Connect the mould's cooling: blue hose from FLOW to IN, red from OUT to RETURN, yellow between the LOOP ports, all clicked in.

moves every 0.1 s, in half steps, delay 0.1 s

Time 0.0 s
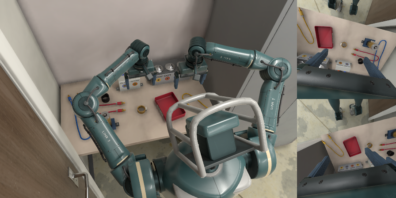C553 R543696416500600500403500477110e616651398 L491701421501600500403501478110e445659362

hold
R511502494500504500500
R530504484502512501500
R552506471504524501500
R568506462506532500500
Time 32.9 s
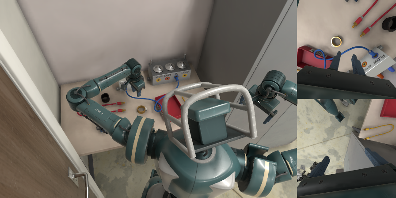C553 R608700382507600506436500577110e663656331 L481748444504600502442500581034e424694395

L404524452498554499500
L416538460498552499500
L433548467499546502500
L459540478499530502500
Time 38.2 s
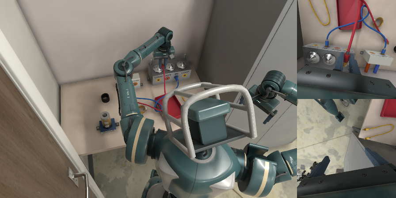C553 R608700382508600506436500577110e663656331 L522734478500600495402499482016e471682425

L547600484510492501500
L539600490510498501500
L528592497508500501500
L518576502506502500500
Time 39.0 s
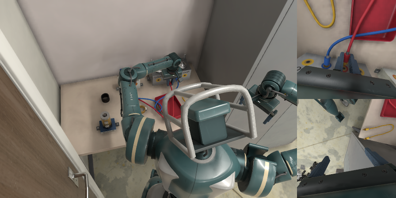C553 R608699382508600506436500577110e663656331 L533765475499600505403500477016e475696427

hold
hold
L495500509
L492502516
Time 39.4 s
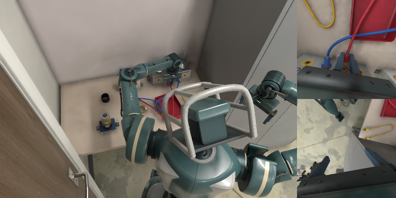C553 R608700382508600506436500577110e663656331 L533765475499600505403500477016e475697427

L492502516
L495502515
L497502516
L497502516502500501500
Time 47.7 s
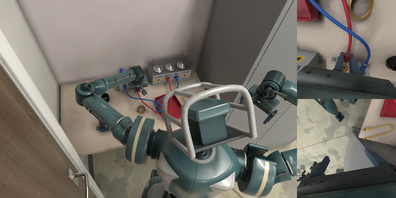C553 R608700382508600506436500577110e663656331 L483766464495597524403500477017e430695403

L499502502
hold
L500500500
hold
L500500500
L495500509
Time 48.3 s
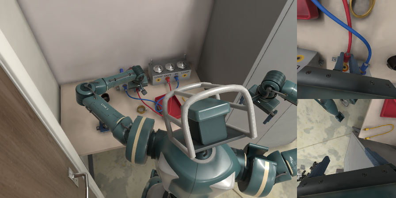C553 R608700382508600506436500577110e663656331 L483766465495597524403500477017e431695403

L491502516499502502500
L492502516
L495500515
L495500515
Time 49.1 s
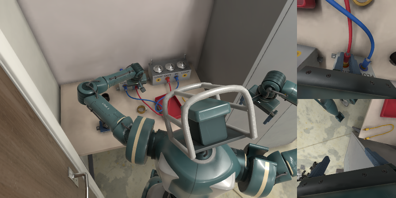C553 R609700381507600506436500577110e663656331 L481766470494597524403500478017e432696405

hold
L496502518504500501500
L493502527506500502500
L492502531506500500500
L491502533
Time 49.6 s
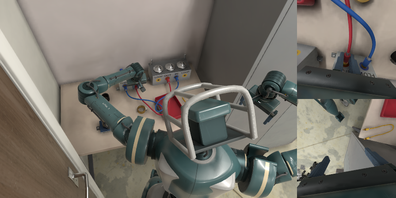C553 R609699381507600507436500577110e663656331 L481766471493597525403499478017e433696405

L492502531
Le508492507
hold
hold
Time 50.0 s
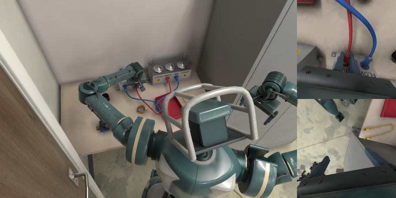C553 R609699381507599507436499577110e663656331 L481766472494597525402500478017e433695406

hold
L496502518504498501500
L497500508502498501500
L500500500
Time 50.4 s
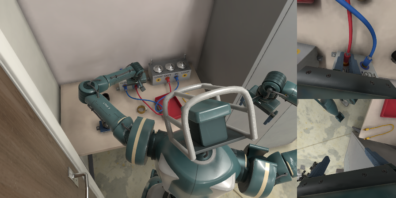C553 R609699381507599507436500577110e663657331 L481766472493597525403499478017e433695406

L501500496501500498500
L501500496
hold
L501500496500500500500
hold
L501500496500500500517
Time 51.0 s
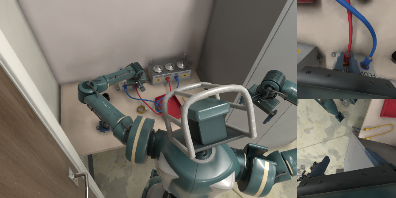C553 R608700382508600506436500577110e663657331 L481766472494597525403500477017e432695405

L501500498
L499498502
hold
hold
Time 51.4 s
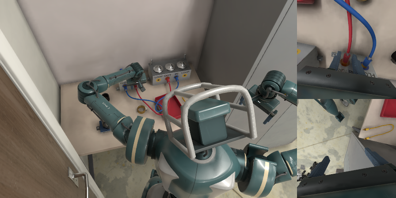C553 R608700382508600506436500577110e663656331 L481766471494597525403500477034e432695405

hold
L501486498
L501470496
L502450488
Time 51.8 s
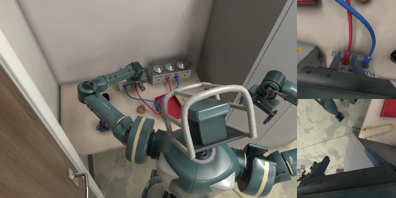C553 R608700382508600506436500577110e663657331 L481764471494597525403500477034e432695405

L507438477
L530452459500508500500
L554478444498520499500
L579494446497540501500
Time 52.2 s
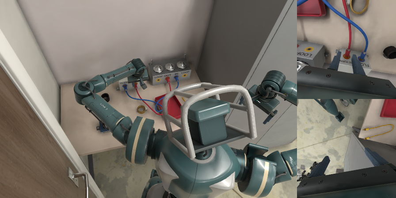C553 R608700382508600506436500577110e663657331 L485754465495597526402500482034e430692402

L596498458497558501500e523490525
L604500465498568499500e534486532
L605500469498570499500
L607500470498570499500
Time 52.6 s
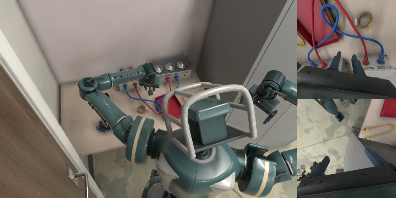C553 R609700382508600506436500577110e663656331 L505753455505597524403499524034e434690407

L608500472497570501500
L607500470497570501500
L605500469497568501500e565494540
L605500469498568499500e574492539
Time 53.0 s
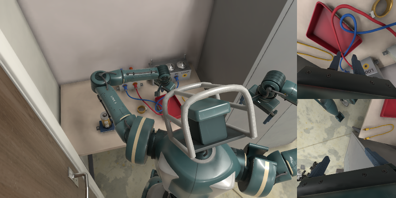C553 R609700382508600506436500577110e663656331 L528753449516597517427499569034e446690416

L604500471498570499500
L602500471499570502500
L600502470499570502500
L603500469499570502500
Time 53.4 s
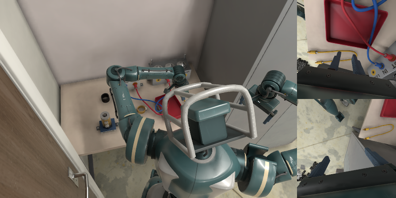C553 R608700382508600506436500577110e663656331 L550753443521598507470500595034e462689423

L603500469499570502500e597506519
L602500470500570500500e601502512
L600502470500568500500e601512506
L599504469502568501500e606518499
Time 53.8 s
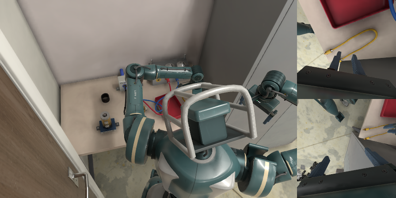C553 R609700382508600506436500577110e663656331 L571753436520598495521500598034e483691428

L598508471502568501500e611516490
L588518474502564501500
L575524478502556501500
L547524486502536501500
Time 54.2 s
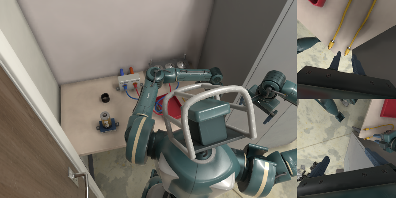C553 R609700382507600506436500577110e663657331 L591756430515598487564500577034e506695426

L523520493500516500500
L508512501
hold
hold
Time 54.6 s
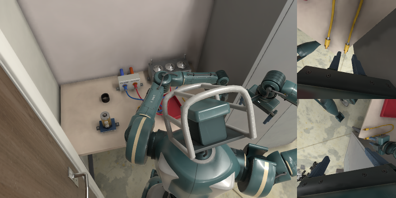C553 R608700382508600506436500577110e662657331 L596759428514598485572500569034e514698423

hold
L498528499
L498558499
L498566499500502500500
L498556499
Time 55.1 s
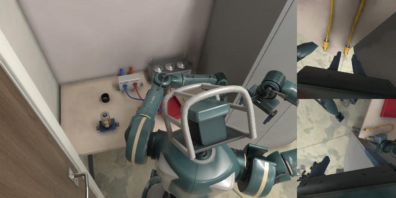C553 R608700382508600506436500577110e663657331 L596765428514598486572500569034e514702423

L498540499e503514497
L500526500
L500512500
L500506500500502500500
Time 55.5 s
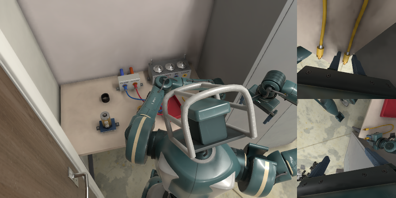C553 R608699382508600506436500577110e663656331 L596774428514598486573500569034e515706423

hold
hold
L500504500500500500466
hold
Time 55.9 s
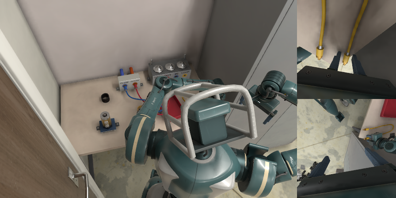C553 R608700382508600506436500577110e663656331 L596774428514598485573500568034e515706423

hold
hold
hold
hold
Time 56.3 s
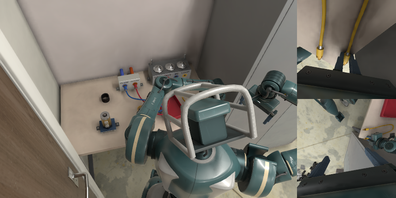C553 R608700382508600506436500577110e663656331 L595774428514598485573500568016e515706423

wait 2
L495476503502496501500
L489448507502492501500
L484414511502476501500
Re501500498 L479400512501458503500e468438513
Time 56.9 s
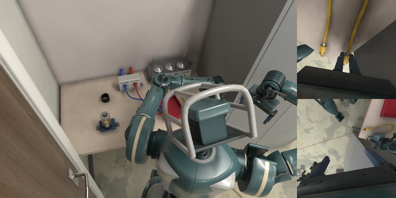C553 R609700382507600506436500577110e663656331 L594767429514598487570500571016e513703424

L479400512503446503500e468432508
L482412511503440503500e478436503
L484418511501436504500
L483420513501434504500
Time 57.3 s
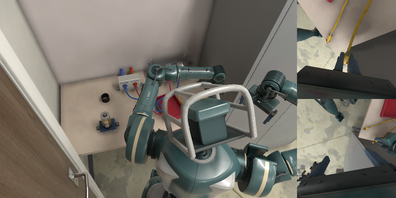C553 R608700382507600506436500577110e663656331 L590747432515599495536499593016e507690425

L483420513501434504500
L480422517499434504500
L477424524499434504500e489446488
L475428530499436502500
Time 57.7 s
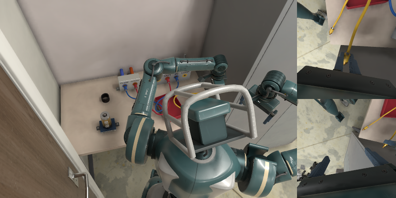C553 R609700382507600506436500577110e663656331 L586730435513599502489500599016e504680424

L475432536499436502500
L474436542499434504500
L473444550499434504500
L471454558499436502500e504474489
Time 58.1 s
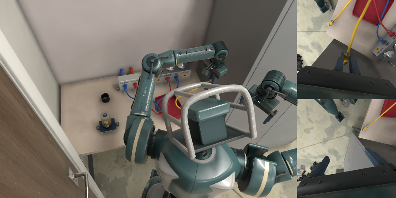C553 R608700382508600506436500577110e663656331 L580716443509599506444500583016e503670422

L467466563500436500500e501480492
L462478565500436500500e501490496
L459492568500436500500e504500501
L459504568500436500500e506506502
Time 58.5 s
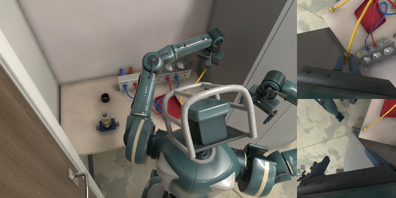C553 R608700382508600506436500577110e663656331 L573710457505599509412500548016e503666420

L457518566502434501500e504512506
L456528563502436501500e500516506
L444544562502442501500
L434560554502452501500
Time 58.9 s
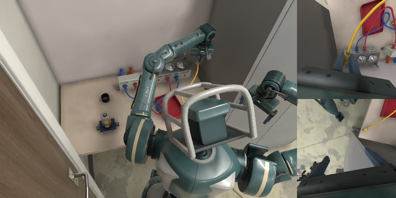C553 R609700382508600506436500577110e663656331 L564714471500599510400500503016e504669421

L426574539504468499500
L425580522506482500500
L425582505506492500500e418518511
L427584493504496501500
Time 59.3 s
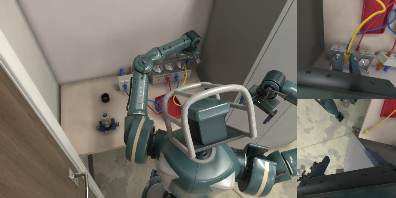C553 R608700382507600506436500577110e663656331 L548730478497599513402500481016e492675425

L429584485504496501500
L428586483504496501500
L428586483506496502500
L430584483e439526493
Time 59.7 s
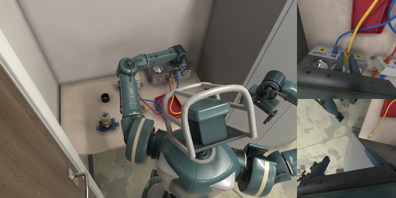C553 R608700382507600506436500577110e663656331 L533748475496598517402500478016e475680425

L439572486502498501500e449518489
L451558490502498501500
L467540491
L481522494
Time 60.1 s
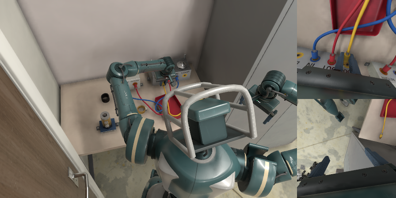C553 R608700382507600506436500577110e663656331 L521762473495598519403499477016e464685423

L491510497
hold
hold
L499500502
hold
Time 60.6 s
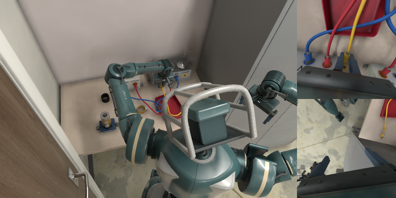C553 R608700382507600506436500577110e663656331 L519765472495598519403499477016e462686423

hold
L498500508503500499500
L493500515
L492500518501502498500
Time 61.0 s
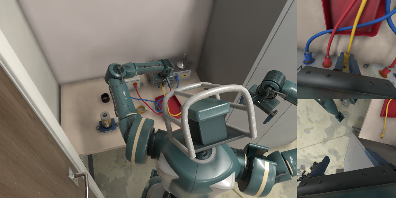C553 R609700382507600506436500577110e663656331 L519765473495598519403500477016e462686423

L494500517
L497500516502500501500
L498500514
L498500514
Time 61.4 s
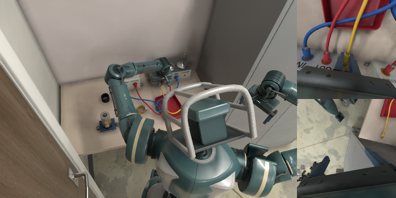C553 R608700382508600506436500577110e663656331 L518765476496598520403500477016e462687423

hold
hold
hold
L496500518504500501500
L493500527
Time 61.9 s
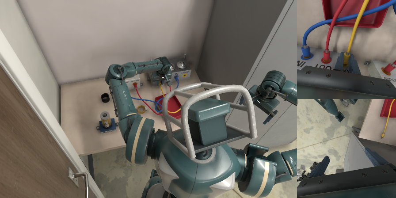C553 R608700382508600506436500577110e663656331 L517765477495598520403500477016e463687423

L491500533504500499500
L493500535
L492500531
hold
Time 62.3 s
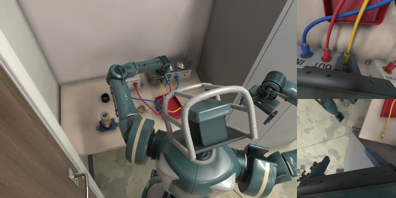C553 R609699381507599507436500577110e663656331 L517765479496598518403500477016e464688424

L492502531
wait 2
L496500520506500500500
L497500508504500499500
L500500500
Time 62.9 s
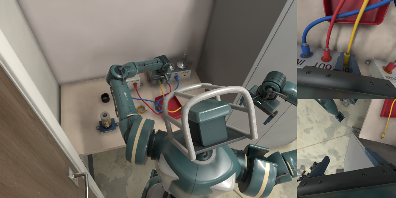C553 R609699381507599507436500577110e663656331 L517765479496598518403500477016e464688424

L501500496
hold
hold
L501500498500500500518
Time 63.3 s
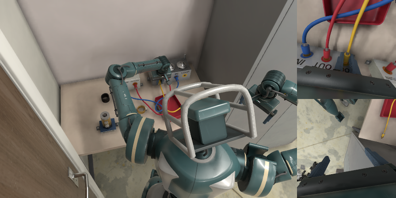C553 R608700382507600506436500577110e663656331 L517765479496598520403501477016e462688423

L500500500
hold
hold
hold
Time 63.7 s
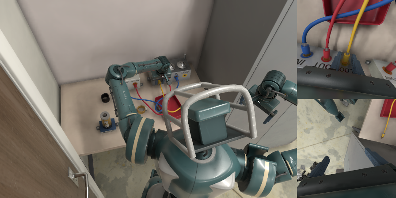C553 R608700382508600506436500577110e663656331 L517765478496598520403501477035e462688423

hold
hold
L501486498e501486498
L501468496
L504448489
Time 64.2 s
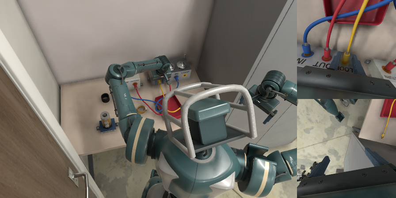C553 R608700382508600506436500577110e663656331 L517763478496598520403501477034e462687423

L509438480
L528456461500508500500
L551484447498520499500
L576500449497538501500e529490507
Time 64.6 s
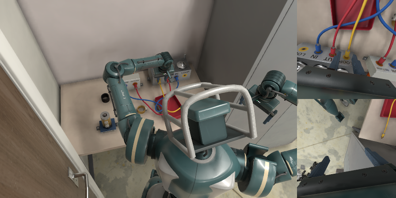C553 R608700382508600506436500577110e663656331 L521753472497598520402501481034e461682422

L592502459499556502500e544492512
L599500467500566500500e552498515
L600500472498566499500
L600502476498566499500
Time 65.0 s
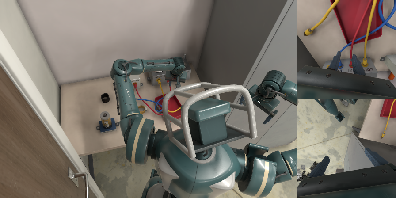C553 R609699382508600506436500577110e663656331 L540753463504598519402500522034e469681424

L600502476500566500500
L601504474500566500500
L599508474500566500500e571516507
L590516477500562500500e570518504
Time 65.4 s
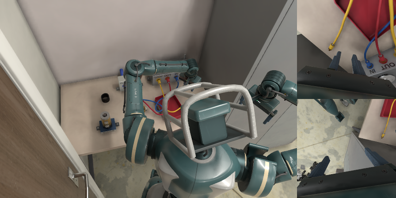C553 R608700382508600506436500577110e663656331 L562754458512598514424500565034e482684427

L576522481500552500500e563522502
L550522489500534500500
L525518494
L507510498501504498500
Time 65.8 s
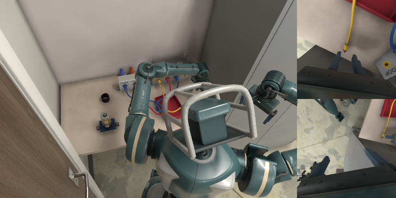C553 R609700382508600506436500577110e663656331 L575758455516598510448500586034e495688427

L502506501
L499502502500500500500
L500500500
hold
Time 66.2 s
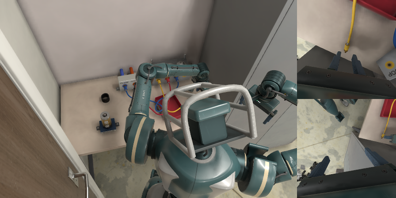C553 R608700382508600506436500577110e663656331 L576759454516598509449500586034e496689427

hold
L498530499
L499558497499500502500
L499568497
L499556497499500502500
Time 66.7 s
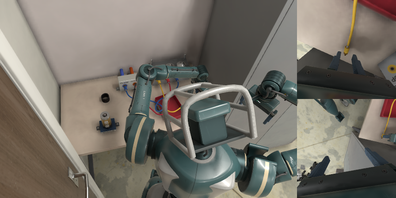C553 R608700382508600506436500577110e663656331 L576765454516598509449500586034e497693427

L498540499
L498526499
L500512500
L500506500
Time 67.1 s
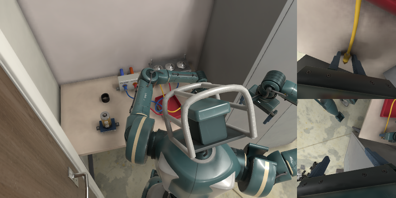C553 R608700382508600506436500577110e663656331 L575774454515598509449500586034e498698427

Le504494501
hold
hold
L500504500499500502466
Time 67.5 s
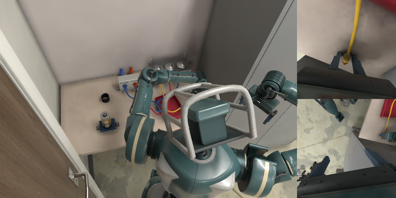C553 R608700382508600506436500577110e663656331 L575774454515598509449500586034e499697427

hold
L500502500500500500500
hold
hold
